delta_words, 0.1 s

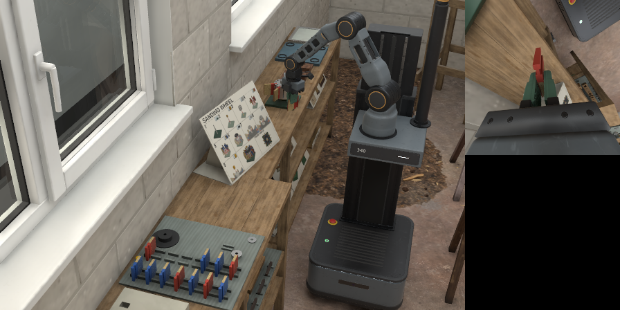R 275 1295 2564, -1 100 1, 69 1 -72, 9. Base. Camera 1437, 0 53 85, 100 0 0

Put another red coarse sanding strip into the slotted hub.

R near 1 tipaway 0 close 9 B493500500
